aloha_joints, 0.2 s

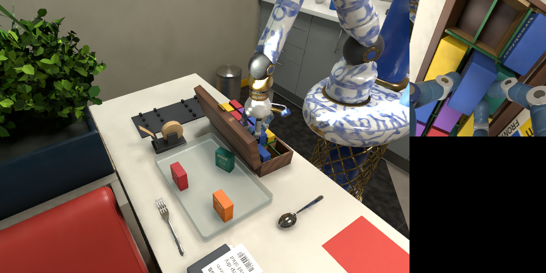R joints 29 28 21 126 -21 32 12, 402 -74 100, -6 -1 -100, 100 -8 -6, 27, tips 0 -29 147, 13 12 143, -13 12 143. Torso joints 578. Base. Camera 884 426 674, -36 -66 -66, -86 51 -4
[0.511, 0.491, 0.361, 2.204, -0.363, 0.559, 0.211, 0.19, 0.000, -0.029, 0.147, 0.013, 0.012, 0.143, -0.013, 0.012, 0.143, 0.578, 0.000, 0.000, 0.000]

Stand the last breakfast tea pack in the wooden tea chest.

[0.527, 0.506, 0.366, 2.201, -0.356, 0.549, 0.193, 0.08, 0.000, -0.018, 0.143, 0.014, 0.008, 0.143, -0.014, 0.007, 0.143, 0.578, 0.000, 0.000, 0.000]
